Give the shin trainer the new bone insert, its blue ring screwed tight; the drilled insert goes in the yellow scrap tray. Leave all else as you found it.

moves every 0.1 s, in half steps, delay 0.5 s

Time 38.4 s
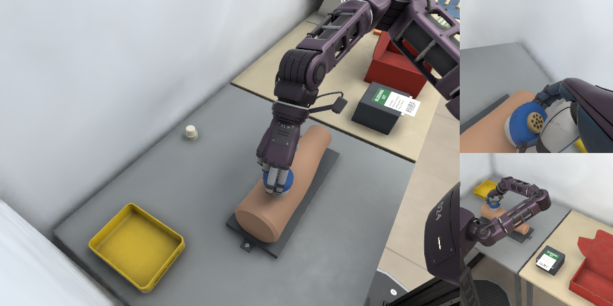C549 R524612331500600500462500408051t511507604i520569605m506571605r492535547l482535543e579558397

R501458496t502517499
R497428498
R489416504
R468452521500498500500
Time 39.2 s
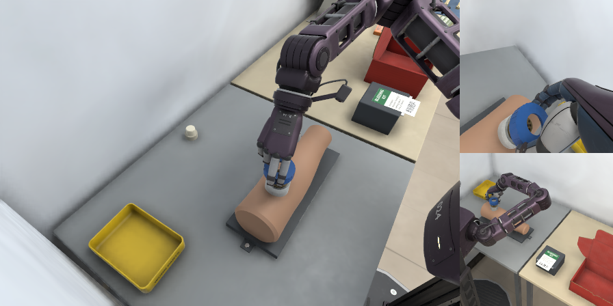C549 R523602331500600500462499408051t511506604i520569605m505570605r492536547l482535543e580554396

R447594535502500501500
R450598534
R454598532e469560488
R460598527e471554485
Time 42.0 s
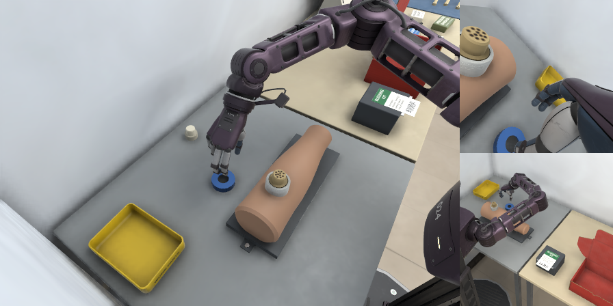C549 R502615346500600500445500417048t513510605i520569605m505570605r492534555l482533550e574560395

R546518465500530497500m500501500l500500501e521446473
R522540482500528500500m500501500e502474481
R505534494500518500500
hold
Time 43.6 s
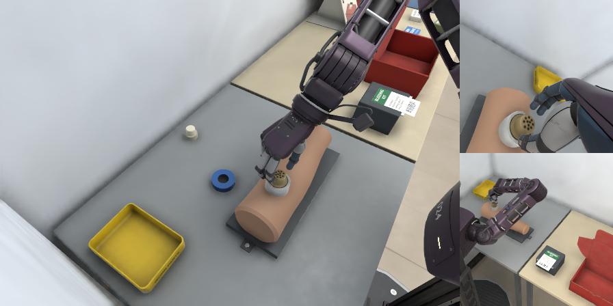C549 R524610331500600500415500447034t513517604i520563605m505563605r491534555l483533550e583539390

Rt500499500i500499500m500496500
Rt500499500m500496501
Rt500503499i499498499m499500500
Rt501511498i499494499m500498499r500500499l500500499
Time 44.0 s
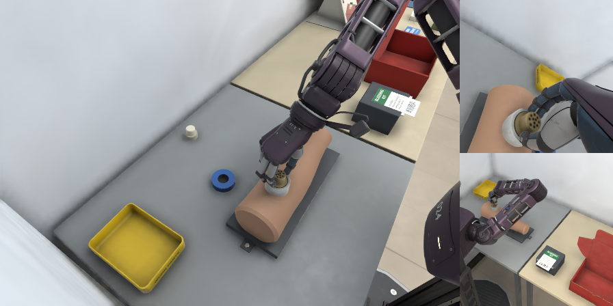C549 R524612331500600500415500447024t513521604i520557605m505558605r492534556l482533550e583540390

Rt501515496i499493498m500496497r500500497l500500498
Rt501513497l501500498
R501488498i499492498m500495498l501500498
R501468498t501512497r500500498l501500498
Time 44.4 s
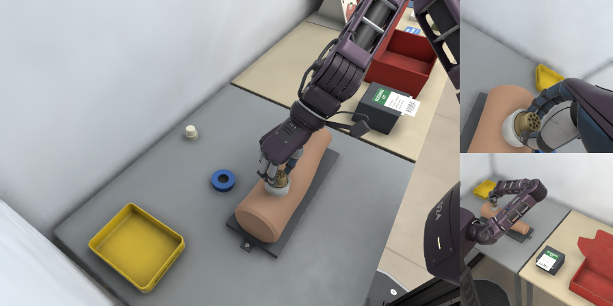C549 R524612331500600500415500447023t513520605i520556606m505554606r492534556l482533550e583540390

R495440496500504500500t501513497r500500498e522468489
R486416492502514501500i499492498r500500498l500500498
R465420483502522501500r500500498l500500498
R434446471500524500500t502514496m500495498r500500498
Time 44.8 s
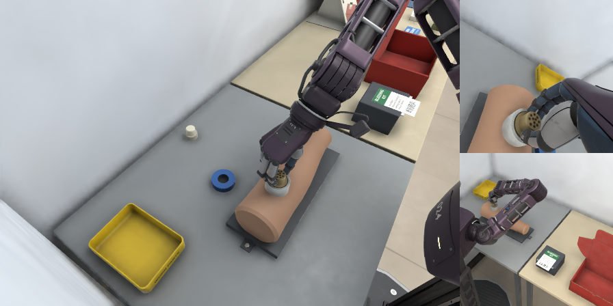C549 R524612331500600500415500447019t513523604i520555605m505554605r492534553l482533548e583540390

R411486465500524500500i498491498r500500498l500501498
R403526461500524500500t502515496m500494498r500501498e419492425
R403550461500526500500t502516495i498490497m500493498e414502419
R405558463502526501500l500501499e411526432
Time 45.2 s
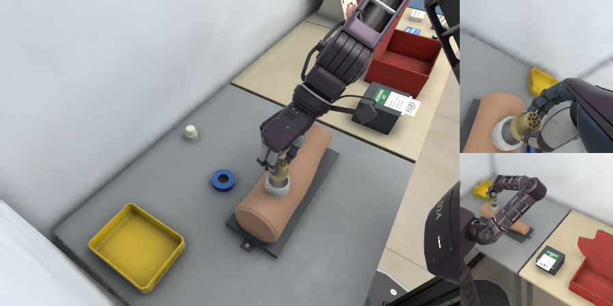C549 R522598330500600500412500453019t512523604i520555606m505554605r492534551l483533546e586532386

R407560462500524503500r499501499e411558452
R409560463500524503500e413582464
R408562465500524503500e420584457
R406562464500526503500e424586445
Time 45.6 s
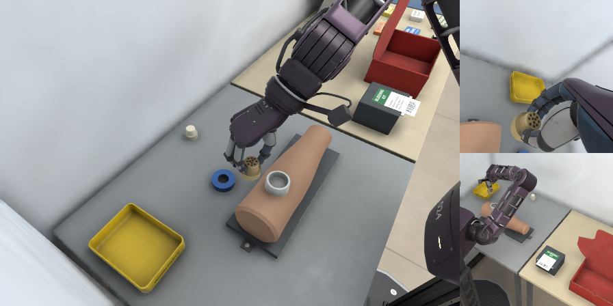C549 R504598323501600500405501468019t512523604i520555606m505554605r492534548l482534544e570530371

R409560463500526503500e432596441
R412558463500524503500e440608437
R421554468500524503500e452604431
R437544476500526503500e468586434
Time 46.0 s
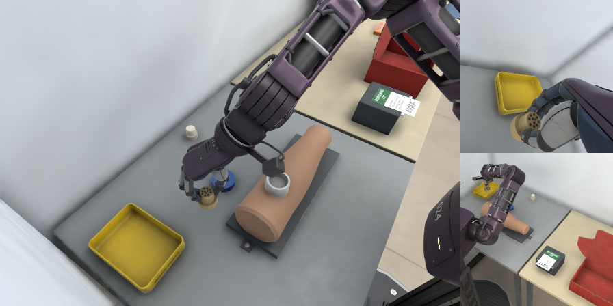C549 R487608317501600500401501483019t512523604i520555606m506554605r491535548l482534543e556540364

R461528485500520503500e481556449
R482512493
hold
R502500501
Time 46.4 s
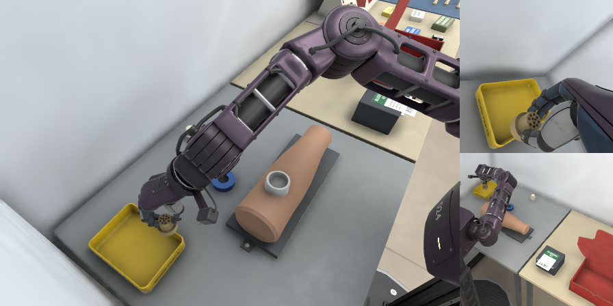C549 R466622309501600500400501503019t512523604i520555606m506554605r491535548l482534543e540565348

hold
hold
R501528498e496526499
R501554498e494552501
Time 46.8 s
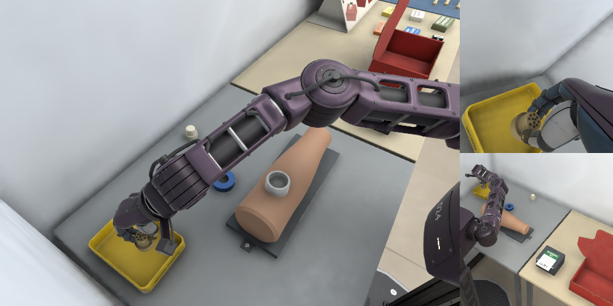C549 R459627306500600500401501514019t512523604i520555606m506554605r491535548l482535543e537572342

R501558498e496558502
R501544498t502512497i499492498m499495498r500501499
R503526500500502500500t501504499i500497499m500498499r500501500
R501508498500504500500t500499500i500501500m500501500r500499500e501522498
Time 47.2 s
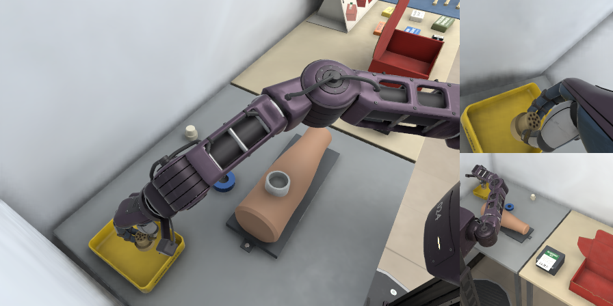C549 R459627306500600500401500514019t512523604i520555606m506554605r491535548l482534543e537574342

Rt500497500i500503500m501503500r500499500
Rt500496500i499505500m500505500
Rt500490500i499511500m500512500r500500503l500500502
Rt500493500i500508500m500509500r500499503l500499503
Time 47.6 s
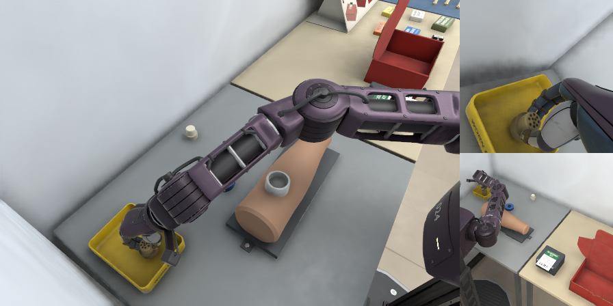C549 R459638306500600500401500514019t513523604i520555606m505554605r491536547l482535543e537583342

Rr500501504l500499505
Rr500499505
Rl501499503
R504498498l501499502
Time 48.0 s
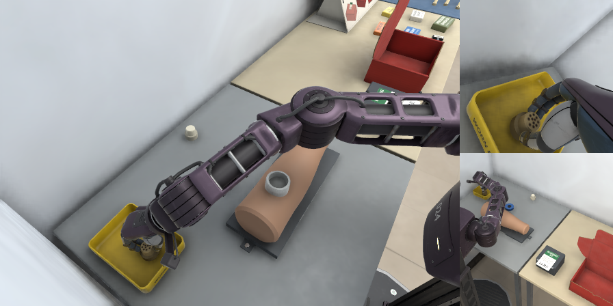C549 R459639306500600500401500516027t513519605i520559606m506558605r491535547l482535543e537585342

Rr500500502l500500501
Rl500500501
hold
hold
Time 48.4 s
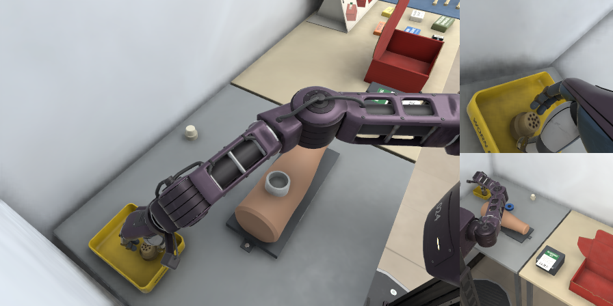C549 R459639306500600500401500516041t512513605i520566606m506566605r491534553l482533548e537585342

R501478498
R503454502t500498500i500502500m499502500
R506438525e502480532
R509438553
R514452582
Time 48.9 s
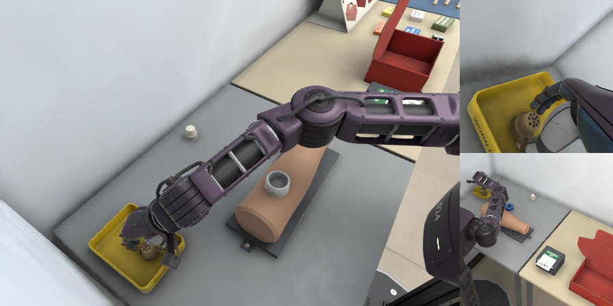C549 R459639306500600500401500516041t512512605i520566606m506566605r492534556l482533550e537585342

R517468598
R518484606
R518490606
R518492606e537490573
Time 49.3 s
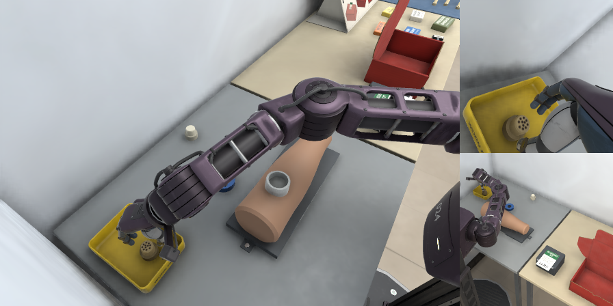C549 R459629309500600500401500516044t512511605i520568606m505568605r492534556l482533550e538581348

R519492607e539492570
R518490609e541496564
R518492606
R517492608
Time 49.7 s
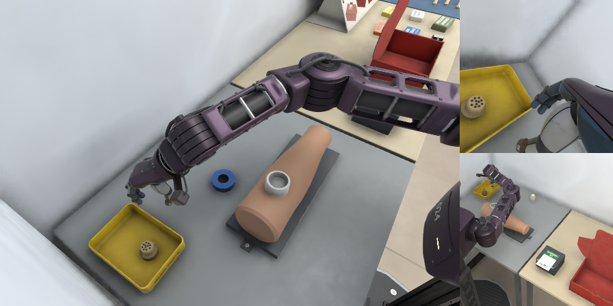C549 R462623330500600500401500516044t512511604i520568606m505568605r492534556l482533550e544579366

R518492606
R518496606
R516502605
R515520596e526510526
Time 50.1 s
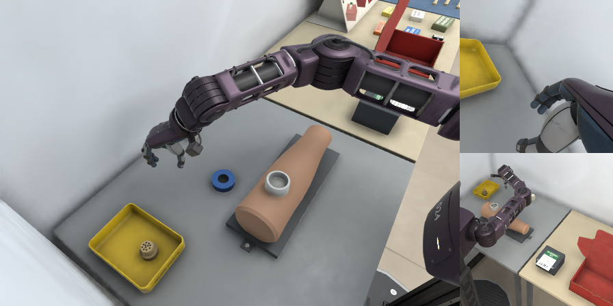C549 R466622350500600499401500516044t512511604i520568606m505568605r492534556l482533550e550578376

R514536582
R509546556
R504546527
R504530508
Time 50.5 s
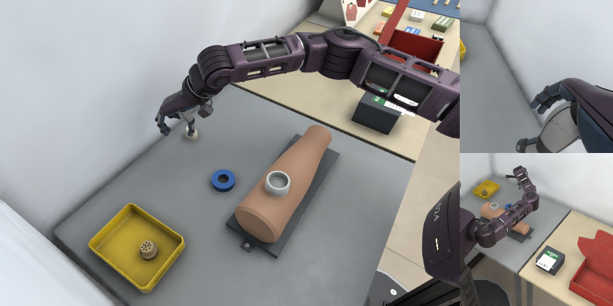C549 R469621372500600499401500516044t512511604i520568606m505568605r492534556l482533550e558579386

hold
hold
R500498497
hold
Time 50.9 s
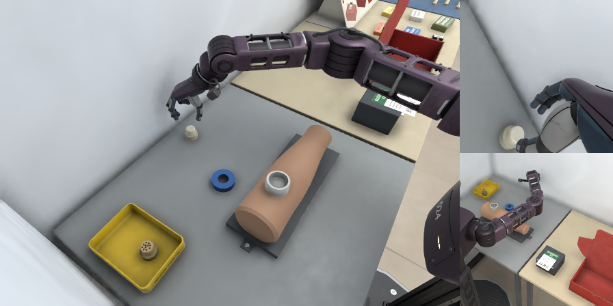C549 R472629390500600499401500516044t512511604i520568606m505568605r492534556l482533550e562584390

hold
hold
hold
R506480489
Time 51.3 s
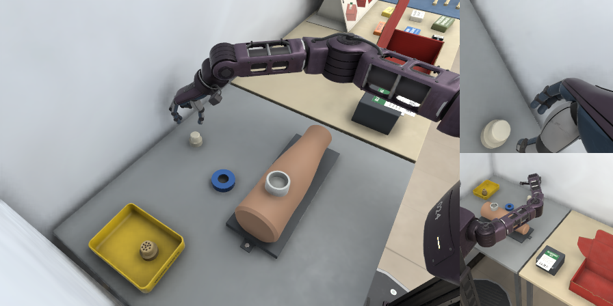C549 R472631391500600500401500516044t512511604i520568606m505568605r492534556l482533550e562585390

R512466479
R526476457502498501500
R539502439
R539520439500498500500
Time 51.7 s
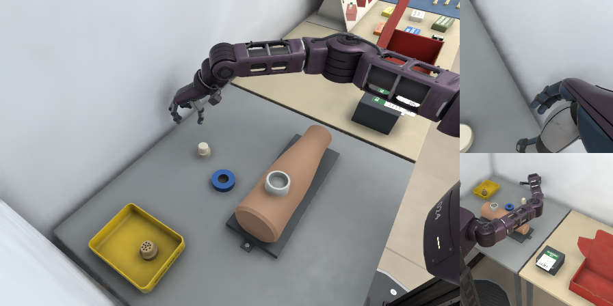C549 R472631391500600500401500516044t512511604i520568606m505568605r492534556l482533550e562585390

R529522451498498499500
R517516472
hold
hold
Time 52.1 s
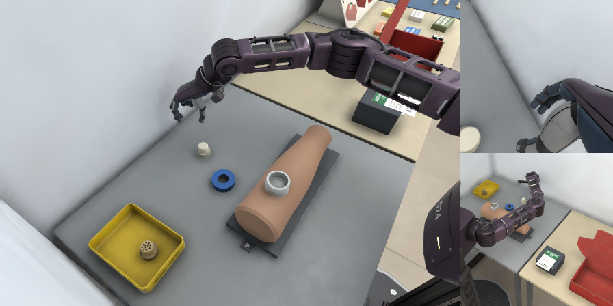C549 R476628385499600500401499515044t512511604i520568606m505568605r492534556l482533550e566583393

hold
R500498497
hold
R498498496
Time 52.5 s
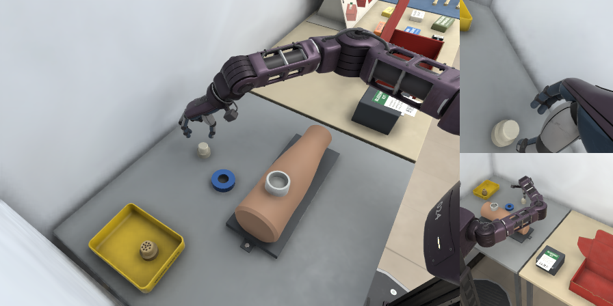C549 R481631377500600500401500514044t512511604i520568606m505568605r492534556l482533550e568584395

hold
hold
hold
R506506489t500501500
R511516480t500506500i500498500m500498500r500500499e502502501
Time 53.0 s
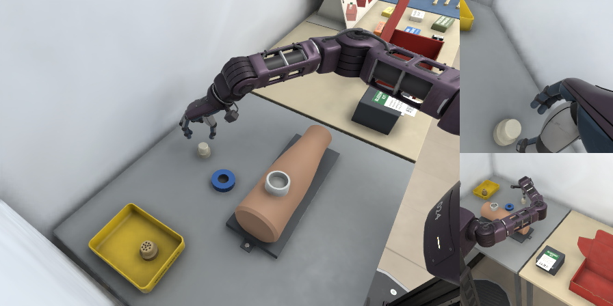C549 R481631377500600500401500514044t512511604i520568606m505568605r492534556l482533550e568584395

R510526485t500503500r500500499e502504501
R503530492t500506499i500497499m500497499
R501530498t500504500i500495500m500496500r500500501
R500526497t500504500i500495500m500496500
R502516497t500503500i500495500m500496500
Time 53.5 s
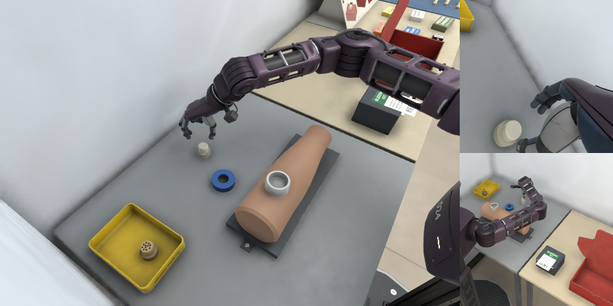C549 R481632376500600500401500514044t512511604i520568606m505568605r492534556l482533550e568585395

Rt500503500i500494500m501496500
Rt500503500i500494500m501496500
Rt500503500i500495500m500496500
Rt500504500i500494500m500496500
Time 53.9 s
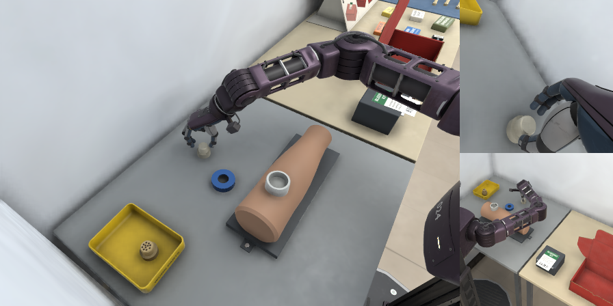C549 R482638375500600500401500514035t513517604i520564605m505565605r492534555l482533550e568587395

R500498497t500499500i500499499m500496500
Ri500499499m500496500
Rm500496500
Ri500501500m500495500
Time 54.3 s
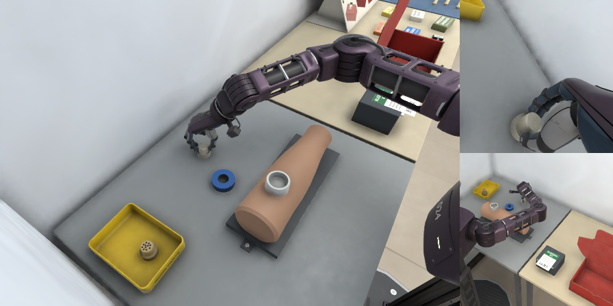C549 R482640375500600500401500514024t513520604i520556606m506559605r492534556l482533550e568588395

Rt500506499i500499500m500499499r500500499
Rt501512498i499496500m500498499r500500498l500501498
R502486497t501515497i499495499m499497498r500500497l501500498
R504464495t501512497m499494497l501500498
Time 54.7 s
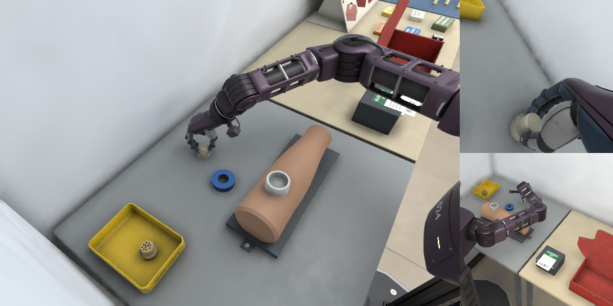C549 R482640374500600500401500514023t513519605i520555605m505554605r492534556l482533550e568588394

R512442484500494500500t500511497i499493498m500493497r500500498l501500498
R528426468500482500500r500500498
R545422454500474500500m500493498r500500498l500500498
R553424443500472500500t501513497i499493498r500500498l500500498
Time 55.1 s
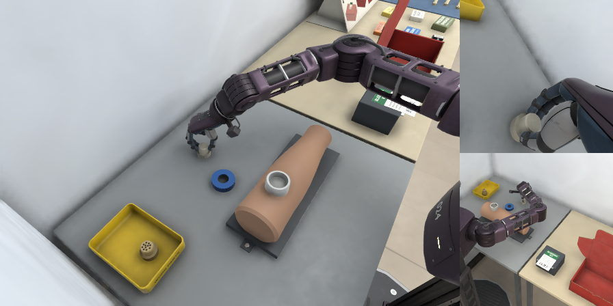C549 R482640374500600500401500514020t513522604i520555605m506554605r492534555l482533549e568587395

R558430436501472498500t501515496i499493498m499492497r500500498e523462513
R561432433501472498500t501517496i499492498r500500498l500501498e524458511
R562434432500472500500m500492497r500501498
R562436432498472499500
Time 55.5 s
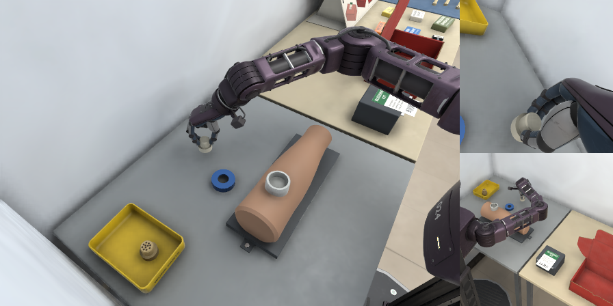C549 R486628370500600500400500506019t513522604i520554605m506554605r492533552l483533547e572581397

R562436432498472499500t501516495i499492497r500501499l500501499
R562436432500472497500
R564440429501470498500
R568446427500470500500r500501499
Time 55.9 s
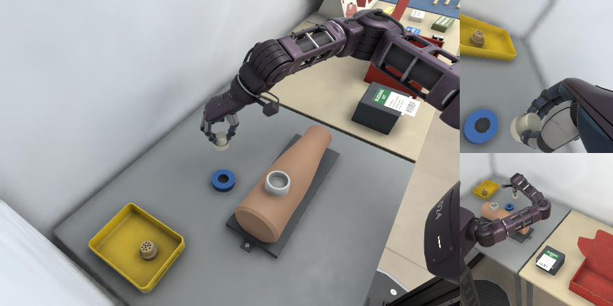C549 R498613358499600500401499487019t513522604i520554605m505553605r492533550l482534544e577574400

R564476433498472499500
R553520443498472499500e498502499
R535548459500478497500
R516552480500488497500
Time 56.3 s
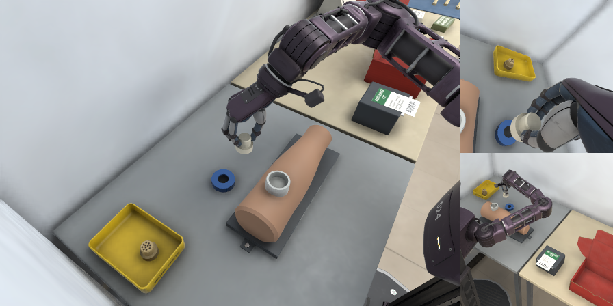C549 R510600344500600500405500468019t512522604i520554605m505553605r492534548l482535543e579567400

R503536492t501514496i499493498r499501499
R501516496t501511497i499495498m500494497
Ri499495499
Rm499494498
